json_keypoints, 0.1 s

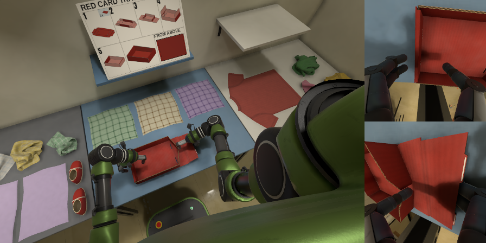R 422 -182 21, 2 50 -86, -4 -86 -50, 46, tips 0 -32 130, 12 31 130, -12 31 130. L 417 89 83, 0 -1 -100, -4 -100 1, 71, tips 0 44 144, 12 -44 145, -12 -43 145. Base. Camera 94 -28 939, 46 -21 -86, -41 -91 0
{"right": {"points": [418.5, -242.0, 124.9, 422.9, -153.0, 38.0, 420.2, -210.2, 4.6], "thumb": [0.0, -31.9, 129.6], "index": [11.5, 31.5, 130.5], "middle": [-11.5, 31.4, 130.4]}, "left": {"points": [416.8, 89.4, 202.6, 415.1, 43.3, 82.9, 418.8, 133.8, 82.2], "thumb": [0.0, 44.2, 144.4], "index": [11.5, -43.7, 145.3], "middle": [-11.5, -43.2, 145.4]}, "base": [0.0, 0.0, 0.000]}

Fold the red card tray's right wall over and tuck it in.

{"right": {"points": [418.3, -242.0, 125.0, 422.7, -153.1, 38.0, 420.0, -210.0, 4.8], "thumb": [0.0, -31.8, 128.9], "index": [11.5, 31.2, 130.4], "middle": [-11.5, 31.2, 130.1]}, "left": {"points": [402.7, 55.3, 201.1, 401.2, 10.1, 81.0, 405.0, 100.7, 81.1], "thumb": [0.0, 44.2, 144.7], "index": [11.5, -43.8, 145.5], "middle": [-11.5, -43.8, 145.1]}}
